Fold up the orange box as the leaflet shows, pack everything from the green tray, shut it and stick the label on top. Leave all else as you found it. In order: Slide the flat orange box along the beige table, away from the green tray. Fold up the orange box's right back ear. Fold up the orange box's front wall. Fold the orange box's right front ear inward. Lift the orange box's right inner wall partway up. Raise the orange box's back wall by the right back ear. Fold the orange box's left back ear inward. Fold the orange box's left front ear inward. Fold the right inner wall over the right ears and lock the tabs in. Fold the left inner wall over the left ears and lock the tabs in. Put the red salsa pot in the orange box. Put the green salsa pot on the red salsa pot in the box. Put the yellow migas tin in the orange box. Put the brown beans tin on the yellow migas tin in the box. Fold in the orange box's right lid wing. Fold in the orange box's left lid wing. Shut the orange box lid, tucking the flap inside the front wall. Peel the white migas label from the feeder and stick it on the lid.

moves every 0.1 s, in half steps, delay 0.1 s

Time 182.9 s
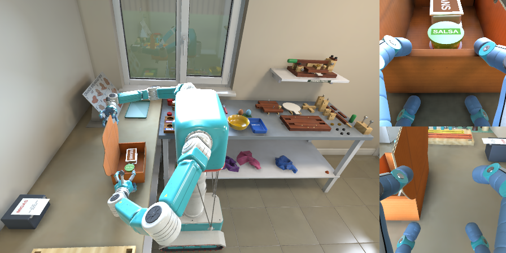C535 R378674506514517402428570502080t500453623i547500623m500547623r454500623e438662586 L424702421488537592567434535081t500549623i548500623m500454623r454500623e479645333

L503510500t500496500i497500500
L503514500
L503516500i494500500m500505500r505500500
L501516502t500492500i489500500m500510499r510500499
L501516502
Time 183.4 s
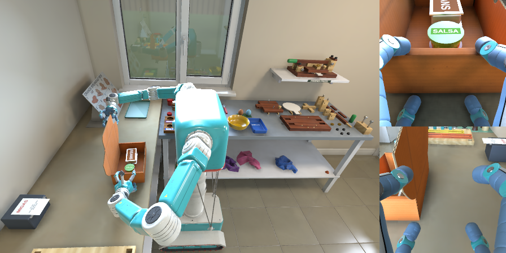C535 R378674506514517403428570502080t500453623i547500623m500547623r454500623e438662586 L424702421488536593567434534081t500550623i549500623m500456623r456500623e479646333

L503518500
Li489500500
Lt500493500i491500500m500499500r499500500
Lt500494500i493500501m500497501r497500501
Lt500495500i494500501m500495501r495500501
R501498494 Lt500496500i495500501m500495501r495500501
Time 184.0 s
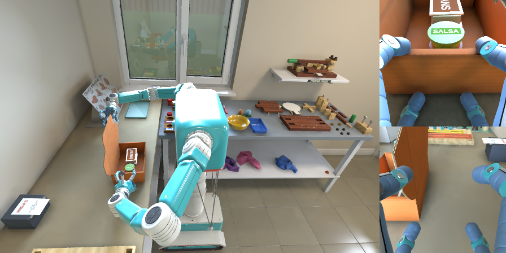C535 R378674506514517403428570502080t500453623i547500623m500547623r454500623e438662586 L424703422488536593567434534075t500550623i550500623m500462623r462500623e479646333

R502498470 L503518498t500496500i495500500m500496500r496500500
R505498442 L503520498t500496500i496500500m500497500r497500500
R514498438 Lt500496500
R526498449500502500500e501500502 Lt500493501i492500501m500502500r502500500
R544498468e512500521 L503518498t500489500i486500500m500507499r507500499
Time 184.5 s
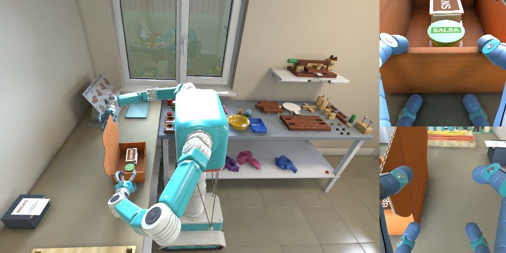C535 R381674495514517403428570502080t500453623i547500623m500547623r454500623e437663583 L424703422488535593567434534083t500553623i552500623m500457623r457500623e479647333

R559498484e523504535 L503520498t500486499i482500499m500511498r511500498
R564498488e530510538 Lt500486500m500509499
R565498482e525506531 Lt500489500i486500500m500502500r502500500
R557498465e511504514 Lt500492500i490500500m500496501r496500501
R542498449r498500500e498504494 Lt500493500i491500500m500494501r493500501
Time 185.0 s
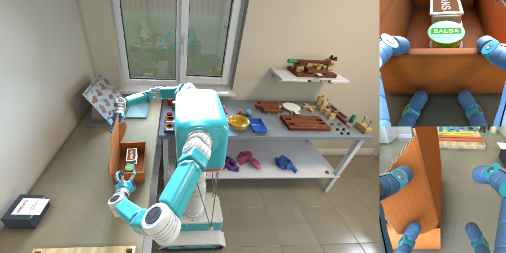C535 R398674488513517402428569503079t500454623i547500623m500547623r455500623e443664591 L424703422488535593567434534073t500552623i551500622m500465622r465500622e479647333

R519498437502500499500r497500500e482504474 Lt500494501i493500501m500493501r493500501
R498500430r499500500e471504457 Li493500501
R477502429e465502443 Lt500494501i494500501m500496500r496500500
R461500434e462498436 Lm500497500
R447498450 Lt500490500i488500500m500503499r503500499
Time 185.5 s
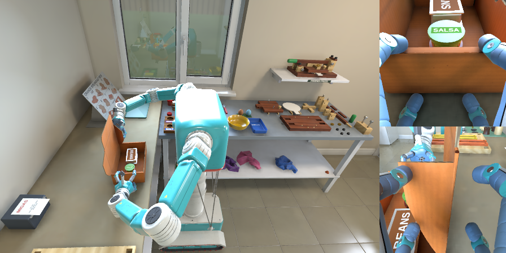C535 R397674473514517402428570502081t500453623i547500623m500547623r453500623e438665583 L424703422488535593567434534082t500553623i552500622m500458623r458500623e479647333

R445500462 Lt500486500i482500500m500509499r510500499
R463498479 Lt500483499i478500499m500513498r513500498
R489498493r503500500 Lt500485499i481500499m500508499r508500499
R521498511 Lt500489500i486500500m500500501r499500500
R545500525r505500500 L502522496t500491500i489500500m500494501r494500501
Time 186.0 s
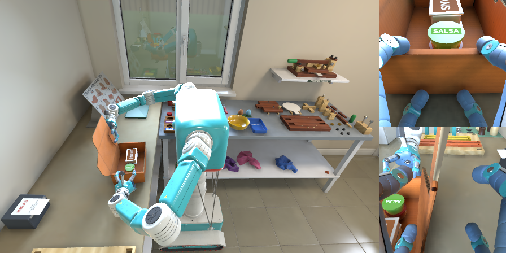C535 R391674468513518403428570503080t500453623i547500623m500547623r451500623e433664574 L424703422488535593567434534070t500551623i550500622m500468622r468500621e479647333

R549500540 Lt500493500i491500500m500492501r492500501
R540498550r504500500 Lt500493500i492500500m500493500r493500501
R527498560r501500500 Lt500494501i493500501m500494501r494500501
R515498564r499500500 Li493500501
R508498568 Li493500501m500497500r497500500
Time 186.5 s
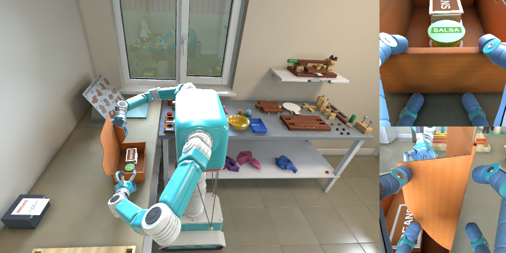C535 R401674482513518402428570504081t500453623i547500623m500547623r455500623e442665589 L424703422488535593567434534082t500554623i552500622m500458623r458500623e479647333

R504500566500498500500e529492540 Lt500490500i489500500m500502499r502500499
R509512557503498500500e527488537 L503520498t500486500i483500500m500508499r508500499
R519524546508500501500e527490535 Lt500483499i478500499m500513498r513500498
R536544530517500502500 Lt500484500i480500500m500509499r509500499
R548562513522500503500 Lt500488500i485500500m500501500r501500500
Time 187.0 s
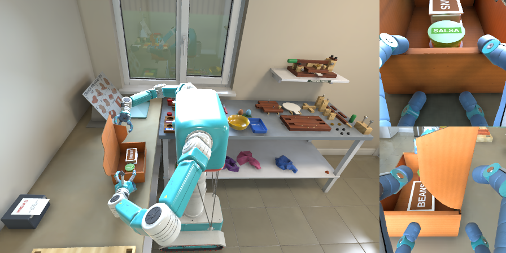C535 R404678496513522403428569506081t500453623i547500623m500547623r454500623e448663598 L424703422488535593567434533072t500552623i551500622m500466622r466500622e479647333

R549570494522498503500 Lt500491500i488500500m500495501r495500501
R541568481517498502500 Lt500492500i490500500m500492501r492500501
R524560466511500501500 Lt500493501i492500501m500493501r493500501
R512552457 Lt500493501i492500501m500494501r494500501
R503538465503500500500 Li493500500m500495500r495500500
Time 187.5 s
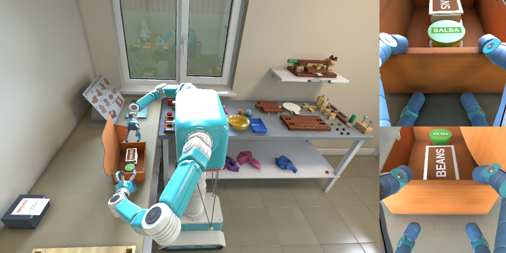C535 R415696492513537408426566516081t500453623i547500623m500547623r454500623e451664600 L424703422488535593567434534079t500553623i552500623m500461623r461500623e479647333

R501528479 Li491500500m500498500r498500500
R500520490 Lt500488500i486500500m500505499r504500499
R499518496 Lt500484499i480500499m500511498r511500498
R499510498 Li479500499m500511498r511500498
R499508498t500502500 Lt500487500i483500500m500504500r505500500
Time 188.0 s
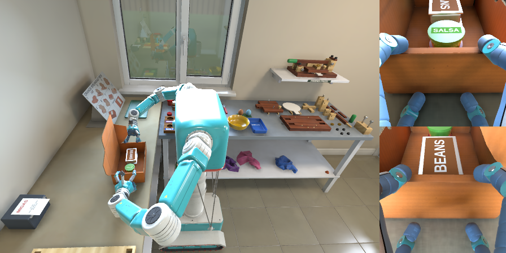C535 R415702488512537408426565516082t500451623i549500623m500547623r454500623e449669595 L424703422488535593567434534072t500552622i551500622m500466622r466500621e479647333

Rt500504500i495500500m500495500r505500500 Lt500490500i487500500m500497501r497500501
Rt500508499i490500499m500490499r510500499 Lt500492500i490500500m500493501r493500501
Lt500493501i492500501m500492501r492500501
R500512500t500507500 Lt500493501i493500501m500493501r493500501
R500518500i491500500 Lt500493501
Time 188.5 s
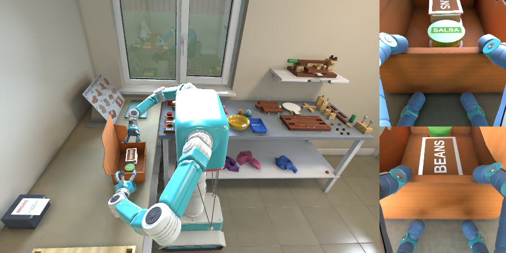C535 R415702487513537408426565516072t500452623i547500623m500538622r463500622e449669595 L424703422488535593567434534080t500554623i553500622m500460623r460500623e479647333

R499520498t500505500i493500500m500501500r499500500
R500522497t500504501i495500501m500503501r497500501 Lt500489500i487500500m500504499r504500499
R500522497i496500501m500505501r495500501 Lt500485499i481500499m500510498r510500498
R500522497t500504501i496500501m500505501r495500501 L500522497t500484499i479500499m500512498r511500498
R500522497t500504500i496500500r496500500 Lt500486500i482500500m500505499r505500499
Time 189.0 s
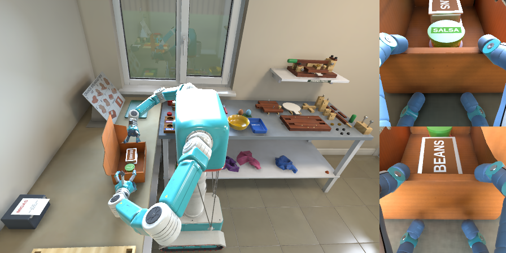C535 R415703487513535407426565515078t500450623i549500623m500541623r460500623e449670595 L424703422488535593567434534075t500552622i552500622m500464622r464500622e479647333

Rt500504500i497500500m500503500r497500500 Lt500489501i487500501m500498501r498500501
Rt500504500 L502522496t500491500i489500500m500493501r494500501
Rt500505500i495500501m500500499r501500500 Lt500492500i491500500m500493501r493500501
Rt500508500i491500500m500496499r504500499 L497500500500500500500t500494500i493500500m500496500r496500500
R503522498t500510500i488500500m500494499r506500499 L499502496497500500500t500498500i497500500m500502500r501500500
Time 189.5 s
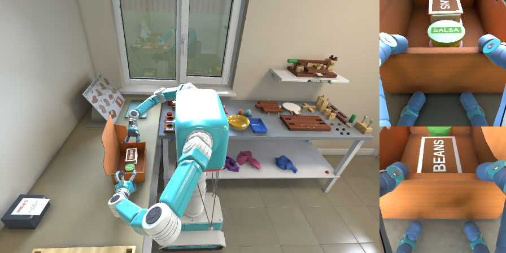C535 R415703487513535407426566515082t500448623i551500622m500543623r457500623e449670595 L424703422488535593567434534078t500553622i552500622m500462623r462500622e479647333

R503524498t500509500m500495500 L502508496493498498500t500502500i502500500r503500499
Rt500507501i491500501m500499501r501500501 L502502496t500503500i504500500m500502500r502500500
Ri493500501m500502501r497500501 L501492494t500504500i503500500m500499500r499500500
Rt500506501i494500501m500504501r496500501 L500486484
R503524500t500506500i494500501m500504500r496500500 L503480472t500501500m500495500r496500500
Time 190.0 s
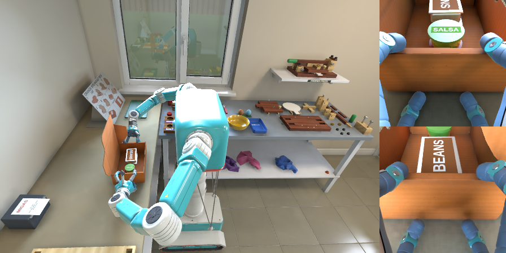C535 R415703487513535407426566515079t500448623i551500622m500540623r460500623e449671595 L424702421488537592566434536079t500556622i555500622m500463623r463500622e479645333

Rt500505500i495500501 L506474457t500496501i498500501m500489501r489500501
Rt500506501i493500501m500501500r499500500 L509466444t500494501i495500501m500489501r489500501
R503524500t500510500i488500500m500496499r504500499 L515454435503500500500m500492500
R504526499t500511500i486500500m500494499r506500499 L515446429506500501500t500497500
L500446436508500501500t500498500
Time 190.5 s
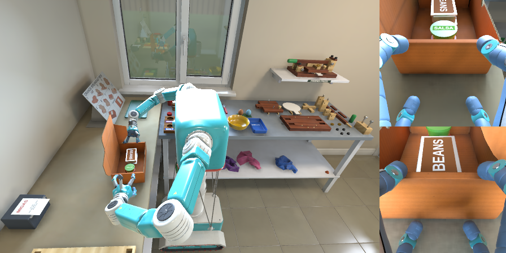C535 R415703487513535407426566515080t500447623i552500623m500541623r459500623e450671595 L427693406487536592567434535086t500551623i551500623m500452623r452500623e488637330

R503526500t500511500 L478448446511500501500m500499500
L446452461513500500500e482500504
Rt500509500i489500500m500502500r498500500 L420456474513500500500e456516509
Rt500508501i491500501m500504501r497500501 L408460484514500502500
Rt500507501i492500501m500505501r495500501 L406464485514500502500
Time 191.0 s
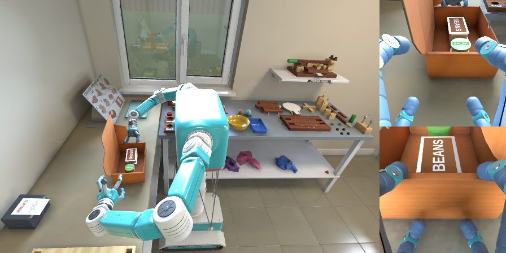C535 R415703487513535407426566515078t500447622i552500622m500539622r462500622e450671594 L412678394487525596567431527086t500550623i550500623m500451623r451500623e484635331

Rt500507501i493500501m500504501 L403474490508500501500
Rt500507500m500503500r497500500 L406486500506500501500
Rt500510500i489500500m500498499r502500499 L437494530
Rt500512500i485500500m500494499r505500499 L473500557500498500500e473504514
Ri485500500 L497500564
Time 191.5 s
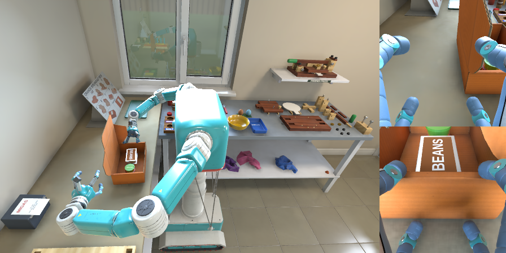C535 R415703487512535407426566515080t500447622i553500622m500540623r460500622e450671595 L394675400487520597568430523086t500550623i550500623m500451623r451500623e469643337

Rt500513500i484500500m500495500r505500500 L511500555
Rr503500500 L532500541
Rt500510500i488500500m500501500r499500500 L552500530
Rt500509501i490500501m500504501r496500501 L559500530
Rt500508501i491500501m500506501r495500501 L559498535r499500500
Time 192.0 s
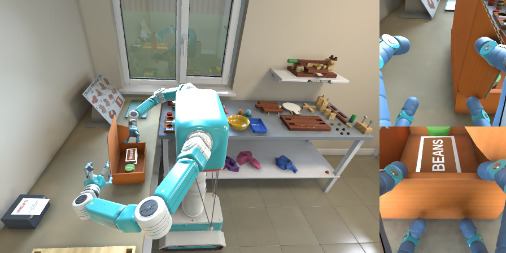C535 R415703487513535407426566515077t500447622i552500622m500537623r463500622e449671594 L403675411486520597568431524085t500549623i550500623m500451623r451500623e475641334

Rt500507501i492500501m500506501r495500501 L546498548
Ri493500501m500504500r496500500 L526500559e494496502
Ri492500501r498500500 L501502566t500503500
Rt500511500i487500500m500496499r504500499 L480500565
Rt500516500i480500499m500490498r510500498 L459500558t500503500
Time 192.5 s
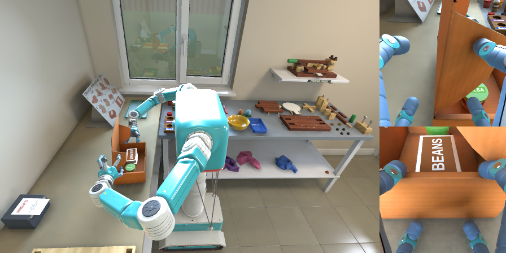C535 R415703487513535407426566515083t500446623i554500623m500543623r458500623e449671595 L409675424487520597568430523085t500549623i550500623m500451623r451500623e475640334

Rt500519499i476500498m500486497r514500497 L445502546t500502500
Rt500516500i479500499m500491499r508500499 L435502534
Rt500512500i484500500m500500501r500500501 L435500521
Rt500510500i488500500m500507501r493500501 L457498511t500499500
Rt500508500i490500500m500509501r492500501 L487500503t500498500
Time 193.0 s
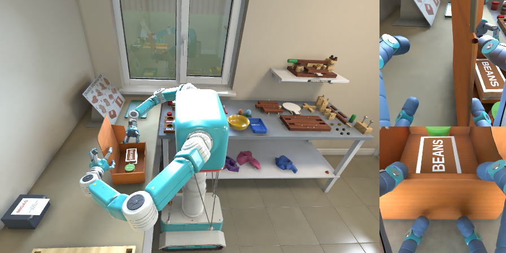C535 R415703487513535407426566515073t500448622i552500623m500534622r467500622e449671594 L394675434487520597568430523088t500551623i550500623m500451623r447500623e460645343

Rt500508501i491500501m500508501r492500501 L522500495r504500500
Rt500507501i492500501m500506501r494500501 L550500489e536486474
Ri492500501m500505501r495500501 L557498478r504500500
R504524502t500509500i490500500m500501500r499500500 L552498466r502500500
Rt500513500i484500500m500494499r505500499 L544498455r500500501
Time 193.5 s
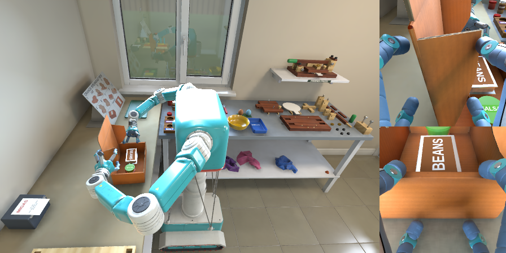C535 R415703487512535407426566515083t500446623i554500622m500543623r458500623e449671594 L405675429486520597568430524086t500550623i550500623m500451623r451500623e469642337

R504526502t500517500i478500499m500488498r512500498 L535498447r499500500
Rt500517500i478500499m500489498 L525496442
Rt500514500i482500500m500496500r504500500 L518496440
Rt500511500i486500500m500504501r496500501 L514498438
Rt500509500i489500500m500507501r493500501 L513498442
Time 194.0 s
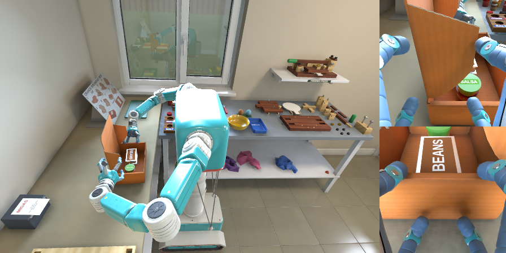C535 R415703487513535407426566515073t500447623i552500622m500533622r467500622e449671594 L413675413486520597568430524086t500550623i550500623m500451623r451500623e481638332

R502526503t500508501i490500501m500508501r492500501 L509498463
Ri491500501m500507501r493500501
Rt500508501i492500501
R504524502i490500501m500502500r498500500
Rt500513500i485500500m500495499r505500499
Rt500517500i479500499m500489498r511500498
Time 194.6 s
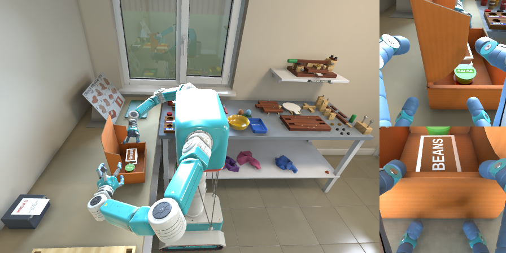C535 R415703487512535407426566515082t500446623i553500623m500541623r459500623e449671594 L414675408486520597568430524086t500550623i550500623m500451623r451500623e483637331

Rt500518499i478500499m500489498r511500498 L497500500
Rt500515499i481500499m500495499r505500499 L494502499
Rt500511500i486500500m500503501r497500501
Rt500509500i489500500m500507501r493500501
Rt500508500i490500500m500508501r492500501
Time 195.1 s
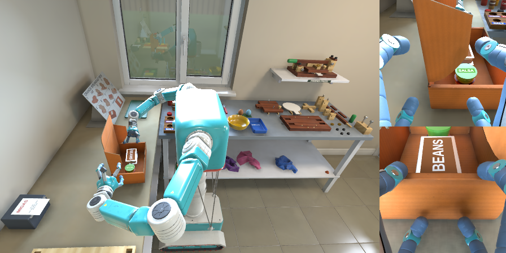C535 R415703487512535407426566515075t500447622i552500622m500535622r465500622e449671594 L413675408486520597568430524086t500550623i550500623m500451623r451500623e483637331

Rt500508501i491500501m500507501r493500501
R504520505t500504500i495500500m500501500r499500500 Lt500498500i496500500m500504500r504500500
R502514506t500501500i499500500m500496499r504500499 Lt500489500i483500499m500516499r517500499
R502506506t500499500i501500500m500497499r503500499 L500498500t500497500i496500500m500504500r505500500
R502498506t500498500i501500500m500499500r501500500 Lt500487499i483500498m500517498r517500498
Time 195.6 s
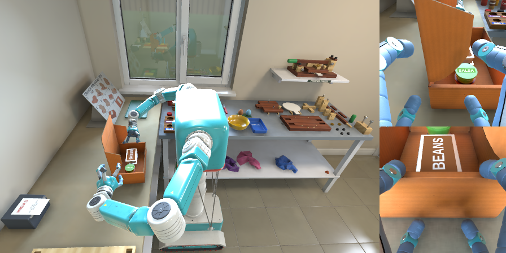C535 R415703487513536408426566516079t500445622i555500622m500538622r463500622e449670595 L413675408486520597568430524070t500543623i541500623m500460623r460500623e483637331

R500492510t500498500i502500500m500502500r498500500 L501486502500494500500t500503500i506500500m500494500r493500500
R498486520 L500466503499484498500t500504500
R498480530 L497450502497476500500r489500501e529452495
R497476535500502500500t500503501i498500501m500509501r491500501 L497446502496470498500e535450496
R490476539502510499500t500506501i495500501m500510501r489500501 L496444501495466497500e545450495
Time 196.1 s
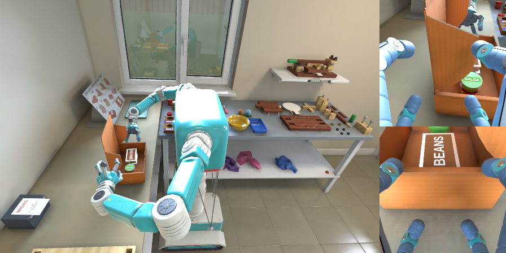C535 R414701492512538408426565517083t500443622i556500622m500539622r461500622e450668598 L412668409474521594563430534077t500546623i545500623m500455623r454500623e487632330

R481478538503522500500t500506501i494500501 L496440501493460498500
R479482532503528500500m500505500 L494440502493460498500
R480488523501528502500t500502500i497500500 L497452502493468498500
R481494515501526502500 L496460501493474498500
R482496512503524500500 L496464501495476497500
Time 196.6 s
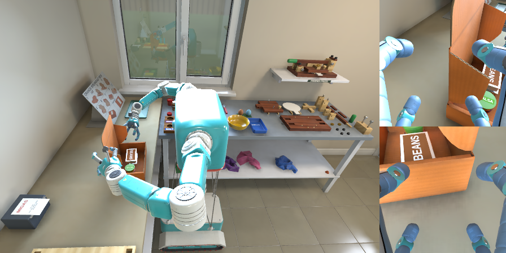C535 R408697501490539409432565535086t500450623i550500623m500549623r451500623e456660606 L410653409444529577545432558079t500546623i546500623m500454623r453500623e499617330

R483494511503522500500 L496464501496478498500
R489496506500516500500 L497476500497486500500
R497498502500506500500 L500490500500494500500
hold
L501498502
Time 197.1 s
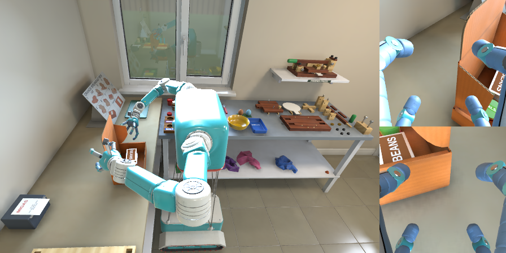C535 R405696502480540411437564543086t500450623i550500623m500550623r451500623e456656608 L409648409436531570537433564079t500546623i546500623m500454623r453500623e501614331

hold
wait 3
L503498500
L503496500
L503496500
hold
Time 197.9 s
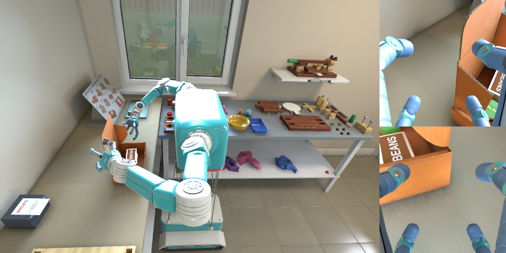C535 R405696502480540411437564543086t500450623i550500623m500550623r451500623e456656608 L409648409436531570537433564079t500546623i546500623m500454623r453500623e502614331

hold
B499500500
B491500500
B477500500
B463500500
B453500500
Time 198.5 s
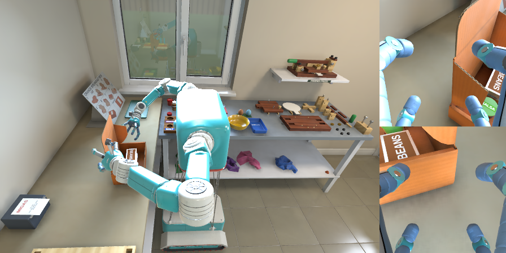C535 R409697502481541411437565543086t500450623i550500623m500550623r451500623e461656608 L413649409436531570537433564079t500546623i546500623m500454623r453500623e506614331

B449500501
B450500501
B458500501
B471500501
B486500501
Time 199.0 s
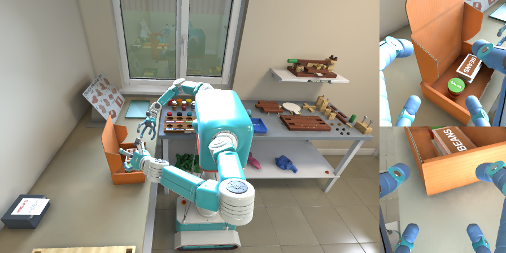C535 R437696504480540411437564543086t500450623i550500623m500550623r451500623e489656609 L441648410436531570538433564079t500546623i546500623m500454623r453500623e534614333

hold
hold
hold
hold
hold
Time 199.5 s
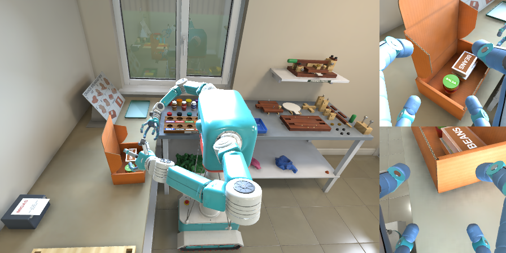C535 R439696504480540411437564543086t500450623i550500623m500550623r451500623e490656609 L443648410436531570537433564079t500546623i546500623m500454623r453500623e535614333

hold
B500500500
hold
hold
hold
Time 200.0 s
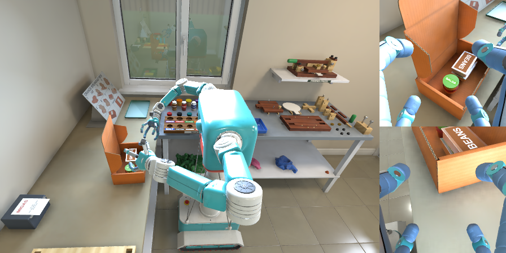C535 R439696504481540411437564543086t500450623i550500623m500550623r451500623e490656609 L443648410436531570537433564079t500546623i546500623m500454623r453500623e536614333

Le500492503
hold
hold
hold
Le501490504
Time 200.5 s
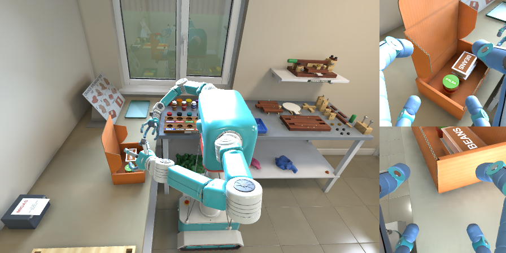C535 R439696504481540411437564543086t500450623i550500623m500550623r451500623e490656609 L443648410436531570537433564079t500546623i546500623m500454623r453500623e535613333

hold
hold
hold
Le500494503
hold
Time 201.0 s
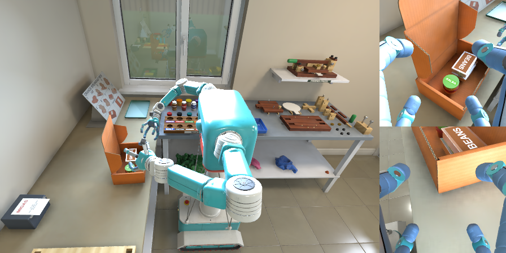C535 R439696504481540411437564543086t500450623i550500623m500550623r451500623e490656609 L443648410436531570537433564079t500546623i546500623m500454623r453500623e535611333

hold
Le498492504
hold
R499498498 L494490512500496500500
R492498496 L475482533500482497500
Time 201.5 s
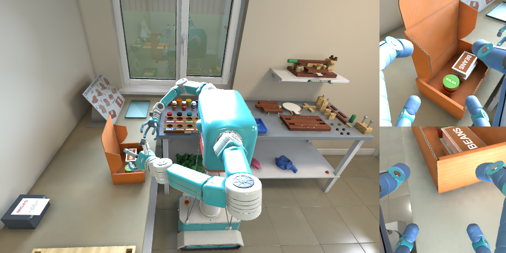C535 R439696504481540411437564543086t500450623i550500623m500550623r451500623e490656609 L443648410436531570537433564079t500546623i546500623m500454623r453500623e535610334

R486498496 L457470552499470496500e432468521
R483500495497500500500 L450464565499464496500e412462531
R484500492 L449466568499462496500
R483498491 L443458570500460497500
R481498492498500501500 L442458572499460496500
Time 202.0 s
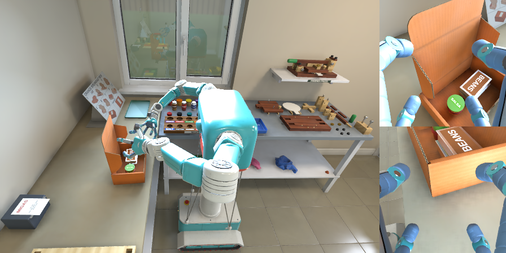C535 R435697502481540410437565542086t500450623i550500623m500550623r451500623e488658607 L431641424421534551517433572079t500546623i546500623m500454623r453500623e516600342

R481500492 L443458570499460496500
R484500492 L445460572498460497500
R484498492 L445460572498460497500
R482498494498500501500 L443460570499460496500
R484498490 L441464567499462496500
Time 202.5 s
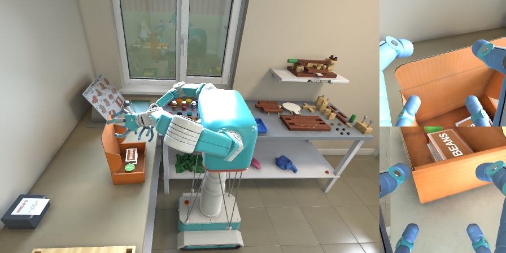C535 R429697500481539410436565542086t500450623i550500623m500550623r451500623e485661603 L413630444409539514483434573079t500546623i546500623m500454623r453500623e489582378

R486502486 L442470562499466496500e464484625
R488506479 L438482551498472497500
R493510475497500500500 L437492537498478497500
R498506481 L458498518499486498500
R502502493500500500500
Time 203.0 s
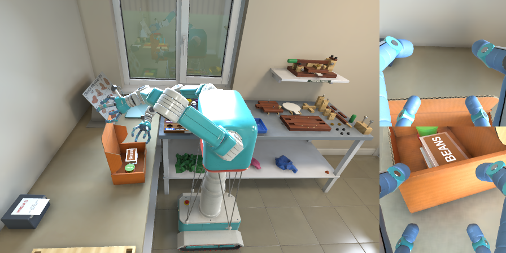C535 R426699495481537409436566540086t500450623i550500623m500550623r451500623e482664599 L398626457410543490462436567079t500546623i546500623m500454623r453500623e481582402

L502494499501500502500
R503496500
R500498500 L500498500
R505504493 L494508499
R513508487 L492516499
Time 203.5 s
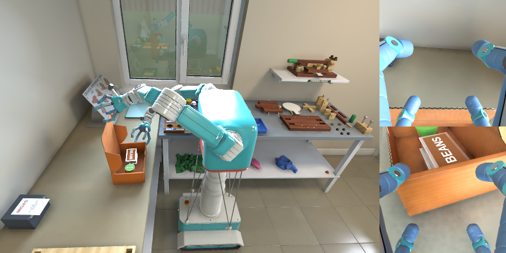C535 R426699494481537409436566540086t500450623i550500623m500550623r451500623e481665598 L396626458410543488461436566079t500546623i546500623m500454623r453500623e480583404

R511510489500502500500 L493520498
R507510492 L496516498
R505510496 L500512500
R503510500 L501510502
R501506502t500501500 L503506500
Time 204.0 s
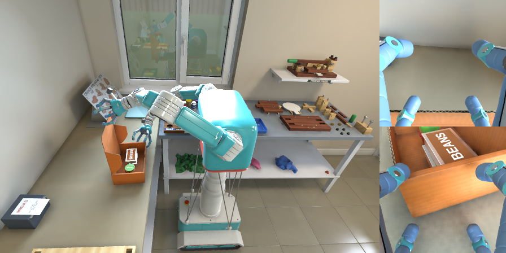C535 R428703492480537409437566541087t500449623i550500623m500550623r451500623e481667597 L394631457410543488461436566079t500546623i546500623m500454623r453500623e478586405

hold
Rt500504500 L502500499m500499500
R503502500
Rt500505500 L503500500
R503506500 L517502502
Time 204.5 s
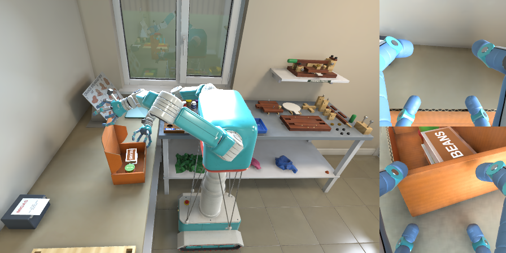C535 R428703492480537409437566541089t500447623i550500623m500550623r451500623e482667597 L394632457410542488461436566079t500546623i546500623m500454623r453500623e478586405

R503510500t500506501 L532506505
R503510500 L539510505m500498500
R503510500t500508501 L539514505m500497501
Rt500509500 L539518505m500496501
Rt500510500 L538524506r497500500
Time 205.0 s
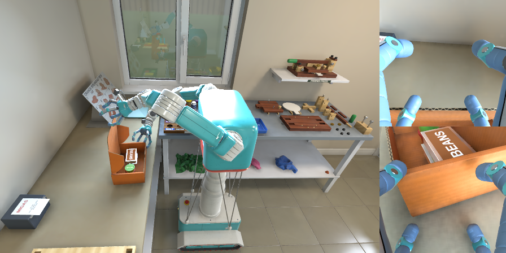C535 R428703492480536409437566540090t500446623i550500623m500550623r451500623e482668597 L402632458410542488461436566077t500546623i546500623m500456623r455500623e479583404

Rt500511500 L535530506m500494500r496500500
L532536505e500498510
Rt500511500 L529544505m500492500r494500500
Rt500511500 L524550504m500491500r493500500
L520548502m500490500
